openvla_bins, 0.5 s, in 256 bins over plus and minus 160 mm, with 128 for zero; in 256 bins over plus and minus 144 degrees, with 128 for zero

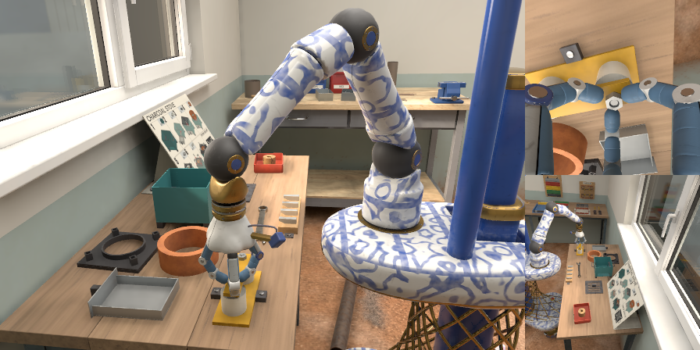R -55 207 746, 2 93 36, -79 23 -57, 22, tips 0 -19 132, 17 9 132, -17 9 132. Base. Camera 523, -2 -93 -36

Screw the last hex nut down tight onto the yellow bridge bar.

128 128 128 127 76 108 43 128 128 128 128 128 128 128 128 128 128 128 128
